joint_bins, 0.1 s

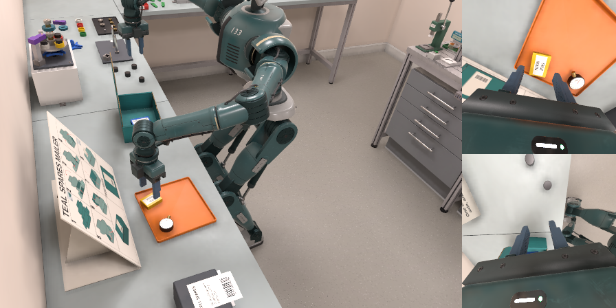R joints 111 57 -105 109 -79 89 -52, 433 -257 181, 0 0 -100, -97 -23 0, 40. L joints 98 57 -115 73 -80 75 -141, 518 428 64, -1 0 -100, -42 91 1, 58. Torso joints 356. Base. Camera 641 1271 915, -32 -70 -64, -93 35 8

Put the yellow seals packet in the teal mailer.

128 128 128 128 128 128 128 93 124 127 128 126 128 125 127 134 128 128 128 128
